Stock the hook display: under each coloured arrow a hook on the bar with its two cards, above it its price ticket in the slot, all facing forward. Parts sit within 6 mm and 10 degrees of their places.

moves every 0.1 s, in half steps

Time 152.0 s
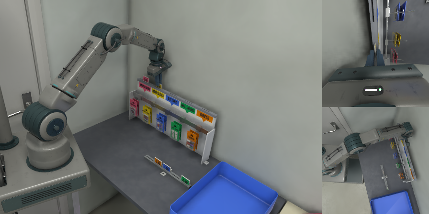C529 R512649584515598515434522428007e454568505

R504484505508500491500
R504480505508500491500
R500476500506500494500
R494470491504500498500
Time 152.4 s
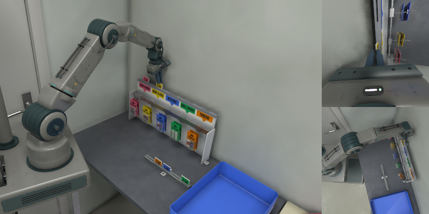C529 R513645584521595521436530429007e452564503

R477470473498500503500
R462478455489500510519
R468498442488500511500
R485520434491500511500
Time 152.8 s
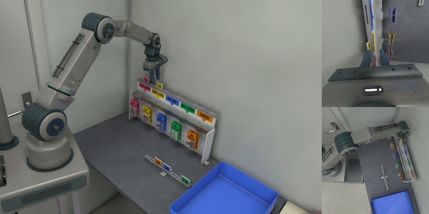C529 R507641576516597516434523428026e449558498

R505540421493500507500
R519554410494500506500
R522562405495500504500
R523566403495500504500
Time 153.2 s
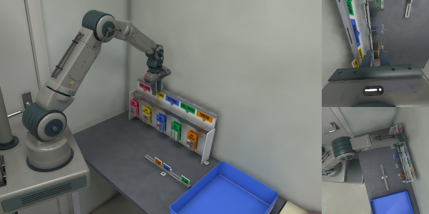C529 R510653557512599512434517427026e451555491

R522564402497502505500
R522564402497502505500
R523564401495500504500
R523566403494500506500
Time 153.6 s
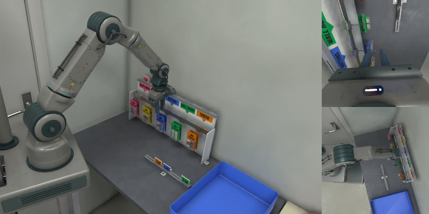C529 R515667536509599509433512427026e458555485

R523564403494500506500
R522566402495500504500
R522564402495500504500e548520466
R523564403495502504500
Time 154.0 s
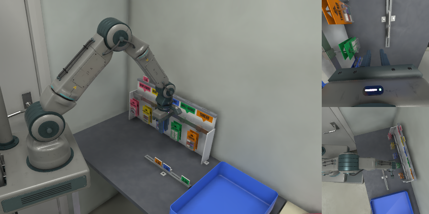C529 R520682514505600505432507427026e467559479

R525564405495502504500
R520566409495500504500
R515572424497500505500
R512578444498500503500
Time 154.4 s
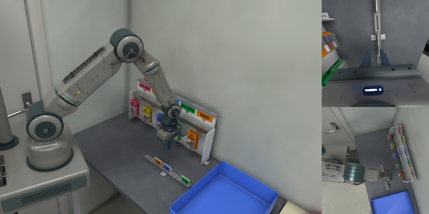C529 R525697495502600502432502427026e478567472

R510566469497500501500
R503546488497500501500
R499522497
R500506500
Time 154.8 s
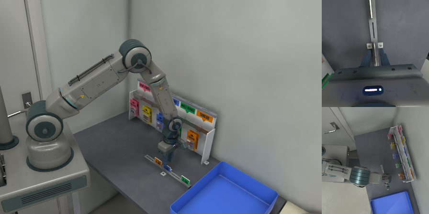C529 R527708491501600500432501427026e484574473

R500500500
hold
R500502500
R500512500
R501522503
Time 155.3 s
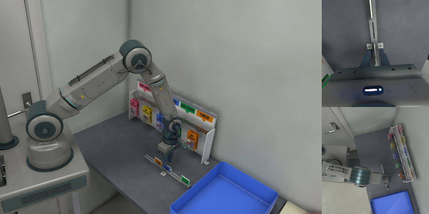C529 R527709491501600500432501427026e485575473

R501528503
R499530502
R500520500
R500506500500502500474
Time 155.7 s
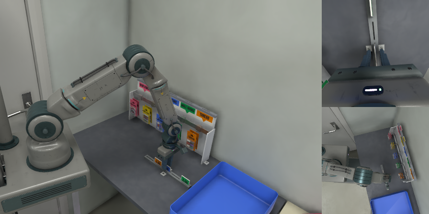C529 R527714491501600500432501427026e487579475

hold
hold
hold
R500498500
